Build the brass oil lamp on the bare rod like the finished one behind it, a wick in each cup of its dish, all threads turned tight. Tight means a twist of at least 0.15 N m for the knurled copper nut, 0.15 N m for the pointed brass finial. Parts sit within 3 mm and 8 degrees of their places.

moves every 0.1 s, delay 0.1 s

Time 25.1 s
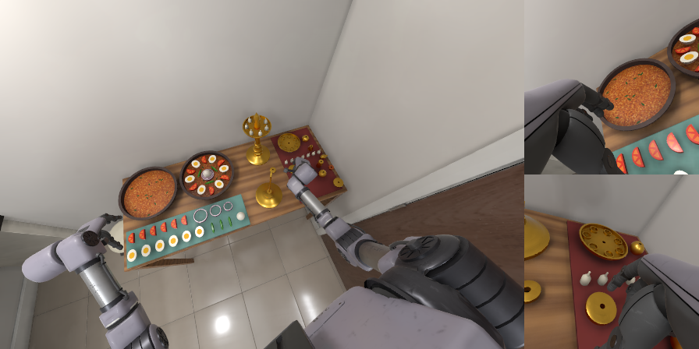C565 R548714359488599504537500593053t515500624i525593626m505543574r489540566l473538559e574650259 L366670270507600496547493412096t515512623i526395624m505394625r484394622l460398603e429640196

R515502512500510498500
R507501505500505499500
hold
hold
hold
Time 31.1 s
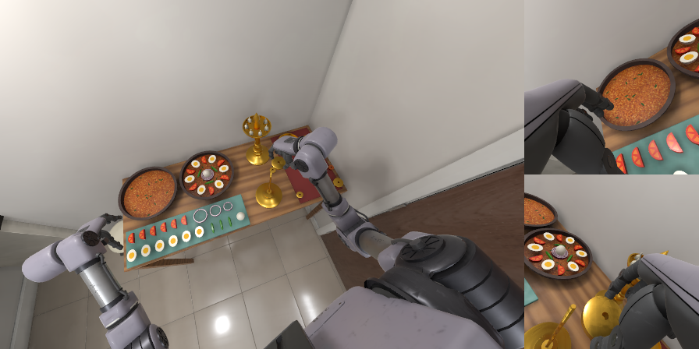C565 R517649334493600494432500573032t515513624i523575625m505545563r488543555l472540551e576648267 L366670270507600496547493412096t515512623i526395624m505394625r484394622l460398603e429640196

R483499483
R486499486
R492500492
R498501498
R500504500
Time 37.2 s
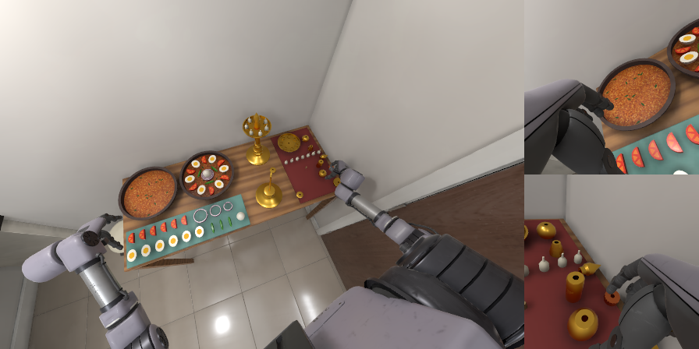C565 R593712354473595514554503584046t515505624i524588625m505544574r489540566l473538559e616634254 L366670270507600496547493412096t515512623i526395624m505394625r484394622l460398603e429640196

R499501499
hold
R500500500
R497504502t500503500i500496500
R490511504t500505500i500494500
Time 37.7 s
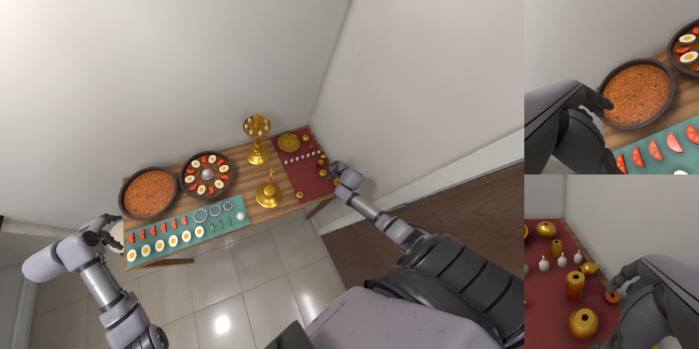C565 R593712354473595514554502584046t515505624i524587625m505544574r489540566l473538559e616634254 L366670270507600496547493412096t515512623i526395624m505394625r484394622l460398603e429640196

R487516505
R489519504t500504500i500494500
R494517503t500503500i500495500
R497514501t500503500i500495500
R499510500t500503500i500495500
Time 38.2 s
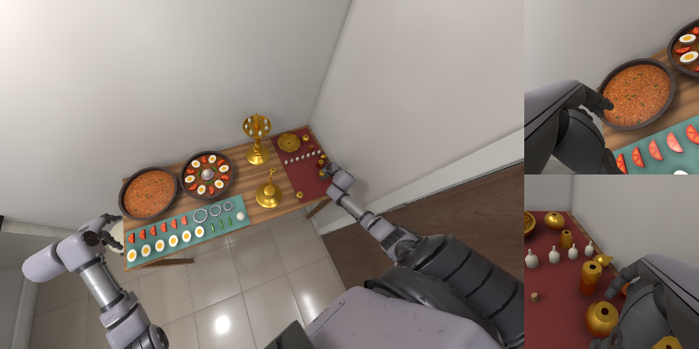C565 R588722356473595514554503584035t515511624i523578625m505544574r489540566l473538559e604641256 L366670270506600496547493412096t515512623i526395624m505394625r484394622l460398603e429640196

Rt500503500i500495500
Rt500503500i500496500
Rt500504500i500496500
Rt500504500i500501500
Rt499504500
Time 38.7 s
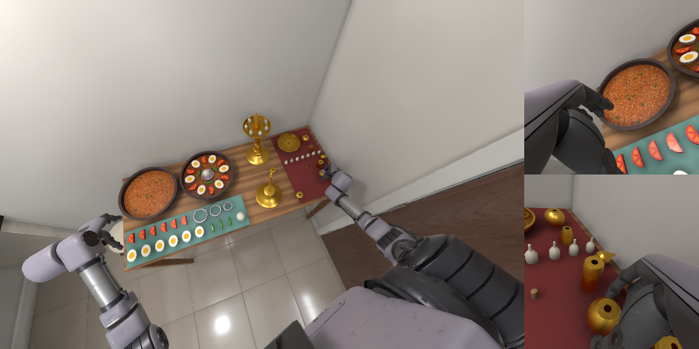C565 R588723356473595514554502584028t515515624i523574626m505544574r489540566l473538559e604642256 L366670270507600496547493412096t515512623i526395624m505394625r484394622l460398603e429640196

Rt499504500
Rt500504500
Rt500505500
Rt501506499i500494499
Rt502517496i499482496m500500497r500501498l500500498
Rt503527492i498472491r500500497
Rt503529491i498470490m500500497l500500497
Rt503530491i497470490m500500497r500500497
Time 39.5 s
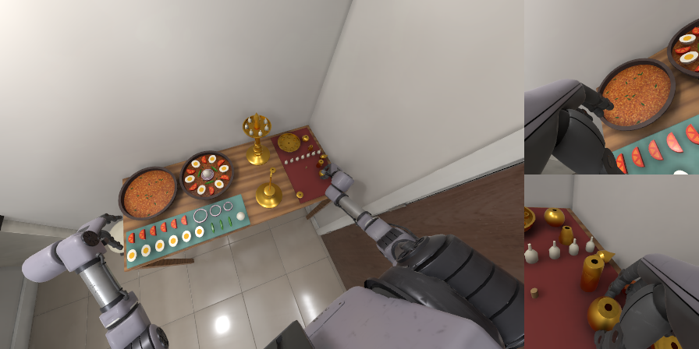C565 R588723356473595514554503584021t514522624i523573625m505544571r489540563l473538557e604642256 L366670270507600496547493412096t515512623i526395624m505394625r484394622l460398603e429640196

Rm500500497r500500497l500500498
Rt506529491m500500497l500500498
Rm500500497r500500497l500500498
hold
Rm500500497r500501497l500501498
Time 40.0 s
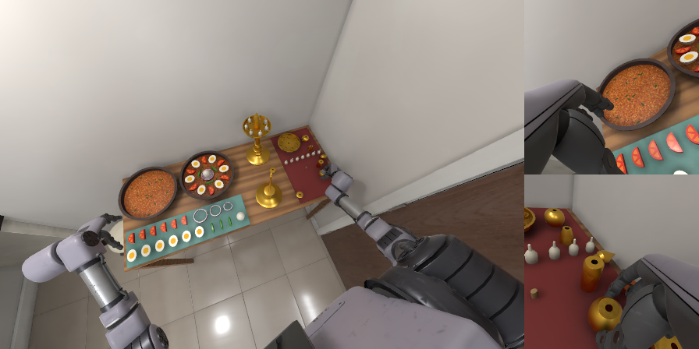C565 R588723356473595514554503584021t513522624i523573625m505544567r489540559l473538554e604642256 L366670270507600496547493412096t515512623i526395624m505394625r484394622l460398603e429640196

R500500499
Rm500500497r500501498l500501498
hold
hold
R499498500t507530491m500501499r500502499l500501499
R499495500
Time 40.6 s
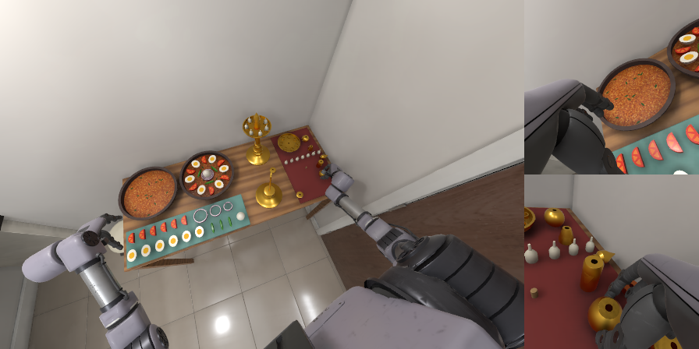C565 R588723356473595514554503584021t513522624i523573625m505544563r488541556l473539552e604642256 L366670270507600496547493412096t515512623i526395624m505394625r484394622l460398603e429640196

R500485500
R499474500
R491463496
R480454491500499500500
R470450486500498500500
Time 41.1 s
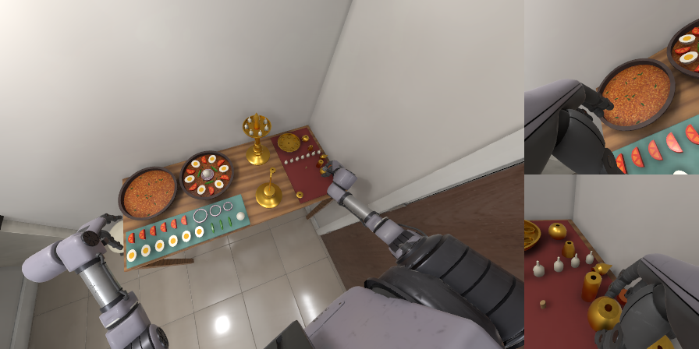C565 R585710354474595514554502584022t514522624i523573625m505545563r488543556l472540551e610638254 L366670270507600496547493412096t515512623i526395624m505394625r484394622l460398603e429640196

R462449484500496500500
R457451485500493500500
R455452486500491501500
R453453488500486501500
R453456490500480500500
